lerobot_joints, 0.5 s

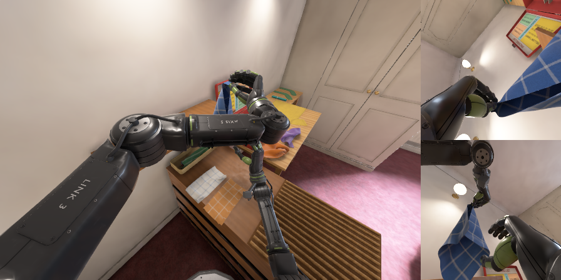R joints 7 0 4 86 -17 47 57, 543 -173 1056, 81 53 24, 1 -43 90, 52, tips 15 13 124, 21 80 125, 4 81 125, -13 81 121, -27 83 109. L joints 97 -16 -92 72 -5 -94 2, 585 -122 1287, 71 68 17, -67 73 -14, 0, tips 15 -44 124, 23 -52 126, 4 -49 126, -13 -47 122, -27 -49 109. Torso joints 471. Base. Head -5 40. Camera 108 -9 1449, 76 -6 -65, -9 -100 0
{"right_j1.pos": 6.8, "right_j2.pos": 0.2, "right_j3.pos": 3.9, "right_j4.pos": 86.1, "right_j5.pos": -17.0, "right_j6.pos": 47.2, "right_j7.pos": 56.7, "right_grip.pos": 55, "right_thumb_x.pos": 14.9, "right_thumb_y.pos": 13.1, "right_thumb_z.pos": 124.1, "right_index_x.pos": 21.3, "right_index_y.pos": 80.4, "right_index_z.pos": 125.1, "right_middle_x.pos": 3.6, "right_middle_y.pos": 80.6, "right_middle_z.pos": 125.4, "right_ring_x.pos": -12.7, "right_ring_y.pos": 81.3, "right_ring_z.pos": 121.2, "right_little_x.pos": -27.2, "right_little_y.pos": 83.2, "right_little_z.pos": 109.2, "left_j1.pos": 96.7, "left_j2.pos": -15.7, "left_j3.pos": -92.5, "left_j4.pos": 72.1, "left_j5.pos": -5.1, "left_j6.pos": -94.2, "left_j7.pos": 1.8, "left_grip.pos": 0, "left_thumb_x.pos": 14.8, "left_thumb_y.pos": -43.6, "left_thumb_z.pos": 124.2, "left_index_x.pos": 22.8, "left_index_y.pos": -52.1, "left_index_z.pos": 125.8, "left_middle_x.pos": 4.0, "left_middle_y.pos": -49.4, "left_middle_z.pos": 126.0, "left_ring_x.pos": -12.6, "left_ring_y.pos": -47.2, "left_ring_z.pos": 122.0, "left_little_x.pos": -27.4, "left_little_y.pos": -49.1, "left_little_z.pos": 109.0, "t1.pos": 471.2, "forward.pos": 0.0, "left.pos": 0.0, "turn_left.pos": 0.0, "pan.pos": -4.9, "tilt.pos": 40.0}

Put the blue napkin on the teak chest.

{"right_j1.pos": 17.3, "right_j2.pos": 6.1, "right_j3.pos": -4.0, "right_j4.pos": 69.7, "right_j5.pos": -9.2, "right_j6.pos": 67.2, "right_j7.pos": 46.1, "right_grip.pos": 56, "right_thumb_x.pos": 15.0, "right_thumb_y.pos": 13.3, "right_thumb_z.pos": 124.0, "right_index_x.pos": 21.3, "right_index_y.pos": 81.4, "right_index_z.pos": 125.1, "right_middle_x.pos": 3.6, "right_middle_y.pos": 81.6, "right_middle_z.pos": 125.4, "right_ring_x.pos": -12.7, "right_ring_y.pos": 81.8, "right_ring_z.pos": 121.3, "right_little_x.pos": -27.2, "right_little_y.pos": 83.6, "right_little_z.pos": 109.2, "left_j1.pos": 97.5, "left_j2.pos": -15.8, "left_j3.pos": -91.8, "left_j4.pos": 72.1, "left_j5.pos": -4.6, "left_j6.pos": -94.2, "left_j7.pos": 1.1, "left_grip.pos": 0, "left_thumb_x.pos": 17.7, "left_thumb_y.pos": -64.6, "left_thumb_z.pos": 114.3, "left_index_x.pos": 20.1, "left_index_y.pos": -39.1, "left_index_z.pos": 120.2, "left_middle_x.pos": 4.7, "left_middle_y.pos": -41.6, "left_middle_z.pos": 121.9, "left_ring_x.pos": -12.6, "left_ring_y.pos": -47.2, "left_ring_z.pos": 122.0, "left_little_x.pos": -27.5, "left_little_y.pos": -49.0, "left_little_z.pos": 109.0, "t1.pos": 471.1, "forward.pos": 0.0, "left.pos": 0.0, "turn_left.pos": 0.0, "pan.pos": -4.9, "tilt.pos": 40.1}
